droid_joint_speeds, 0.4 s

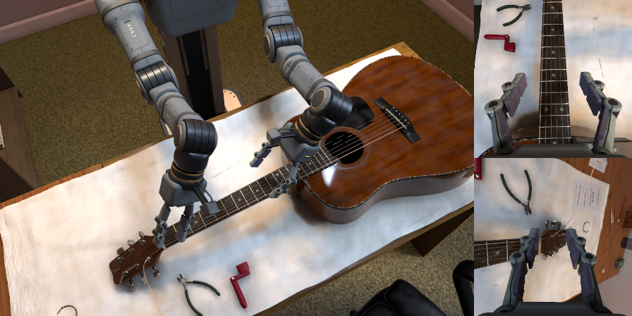R joints 65 -6 55 -33 -97 160, 729 -271 175, 35 -47 -81, 14 -83 54, 42. L joints 65 -11 49 35 -100 115, 667 -29 151, 5 -64 -77, -100 -9 1, 80. Torso joints 553. Camera 1066 -220 935, -51 16 -84, 37 93 -4

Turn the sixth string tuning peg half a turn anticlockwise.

[0.02, -0.01, 0.02, -0.01, -0.03, -0.01, 0.34, 0.12, 0.03, 0.01, 0.06, -0.11, 0.07, 0.24, 0.000]
